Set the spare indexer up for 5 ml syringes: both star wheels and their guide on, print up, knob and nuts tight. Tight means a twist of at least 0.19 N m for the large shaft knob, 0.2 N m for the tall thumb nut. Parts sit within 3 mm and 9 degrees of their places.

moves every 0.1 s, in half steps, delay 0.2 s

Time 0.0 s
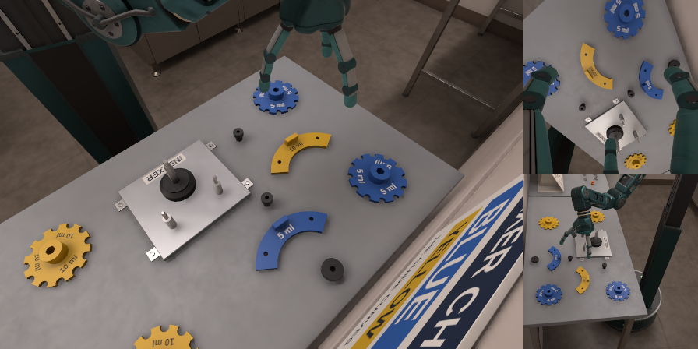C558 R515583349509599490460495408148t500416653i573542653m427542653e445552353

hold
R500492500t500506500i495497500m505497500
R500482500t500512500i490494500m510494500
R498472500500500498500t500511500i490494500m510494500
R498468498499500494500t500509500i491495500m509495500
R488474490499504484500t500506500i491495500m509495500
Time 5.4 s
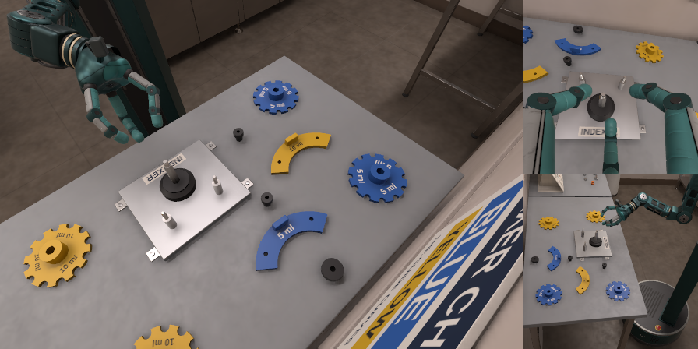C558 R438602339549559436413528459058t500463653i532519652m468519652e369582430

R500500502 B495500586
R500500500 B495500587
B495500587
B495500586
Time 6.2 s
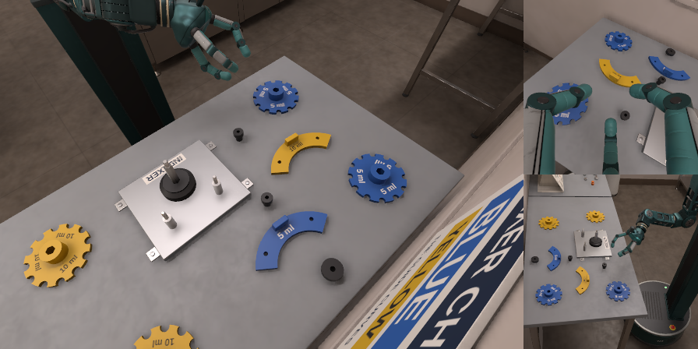C558 R479601387573559466442528423058t500463653i532519652m468519652e376582435

B496501565
R500500498 B496501557
B497501550
B497501542
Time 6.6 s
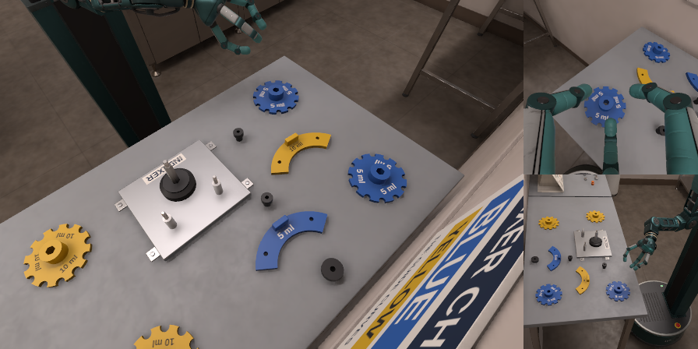C558 R488601409578559479457528414058t500463653i532519652m468519652e378582438

R500500498 B498501533
B498501524
B499501514
R500500498 B499501506
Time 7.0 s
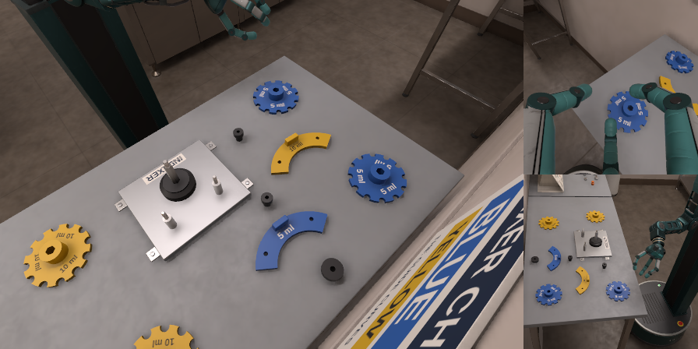C558 R491601426580559490469528409058t500463653i532519652m468519652e379582441

R500500498
hold
hold
R502500498501500506500 B500500500
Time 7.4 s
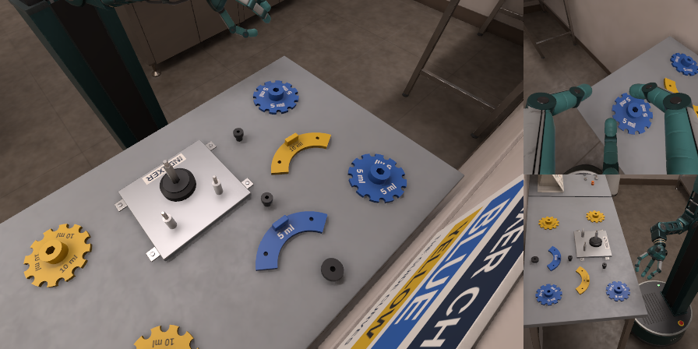C558 R492601428581559492470528409058t500463653i532519652m468519652e379582441

R505504493501502516500
R510516480503504530500
R517534468506506542500
R525548451508510553500
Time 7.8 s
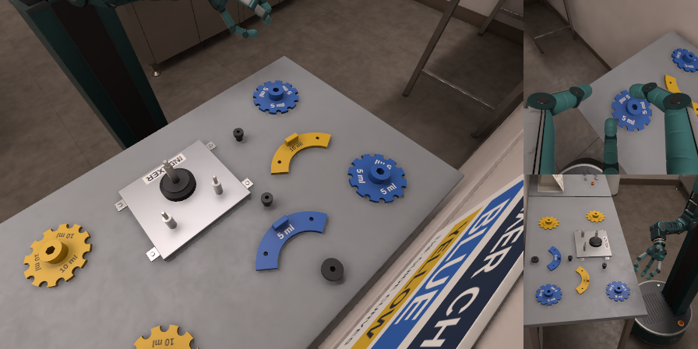C558 R492602427576565492468526409058t500463653i532519652m468519652e381582440

R529556438509514561500
R532560429512516565500
R532562431512514565500
R528560442513510559500
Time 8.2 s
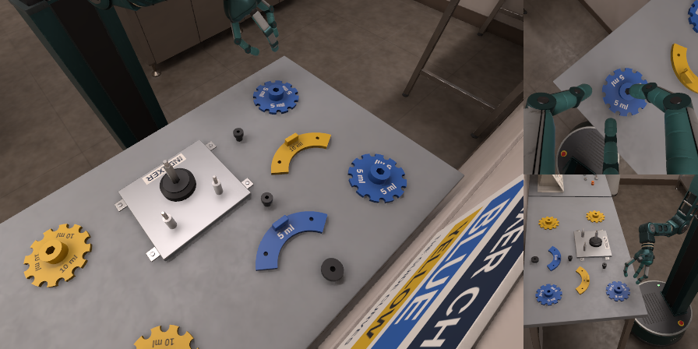C558 R496613417545589491452516414058t500463653i532519652m468519652e399580433

R520554456513508548500
R511540473509506535500
R504522489506502521500
R500510500504500509500
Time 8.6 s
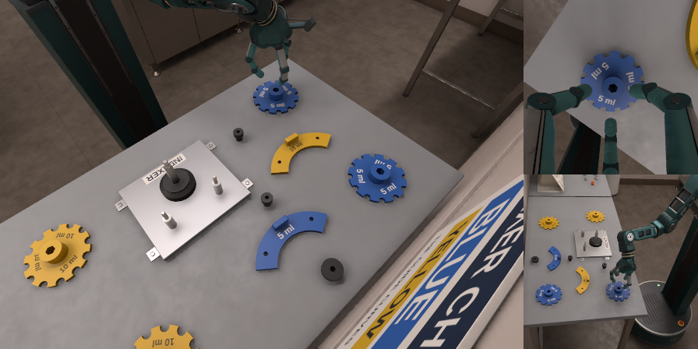C558 R501626405507600498442503418058t500463653i532519652m468519652e424569421

hold
hold
R500500500
R500502500
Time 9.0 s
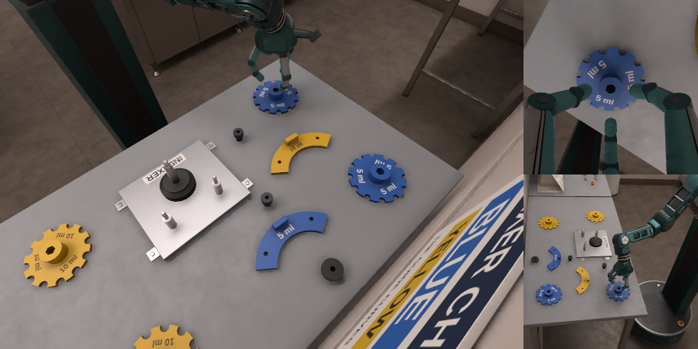C558 R501628405500600500442500419058t500463653i532519652m468519652e431564418

R500508500
R500518500
R500528500498500500500
R502534500
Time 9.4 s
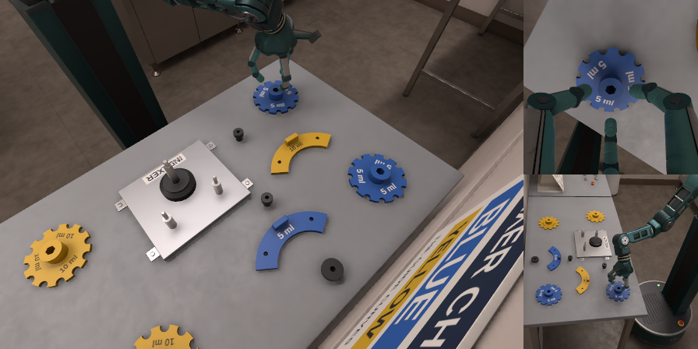C558 R501629405500600500442500419058t500463653i532519652m468519652e431564418

R502542500
R502546500
R500532500
R500512500
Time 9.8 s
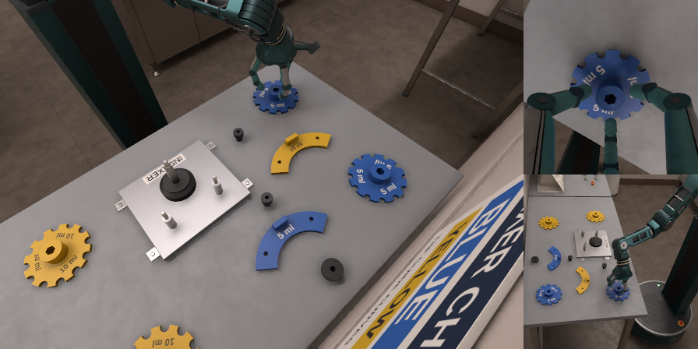C558 R501635405500600499442499419058t500463653i532519652m468519652e432562417

hold
Rt500504500i498499500m502499500
Rt500509500i493496500m507496500
Rt500513500i490494500m510494500
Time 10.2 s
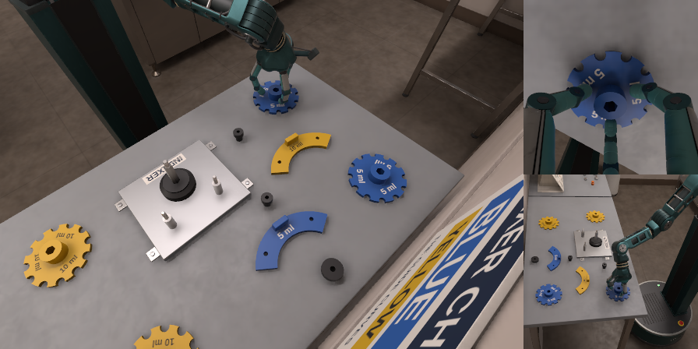C558 R501640405500600499442500419058t500463653i532519652m468519652e434561417

Rt500506500i490494500m510494500
Rt500500499i495497500m505497500
Rt500508497i492495497m507496497
Rt500521491i478487488m521488488
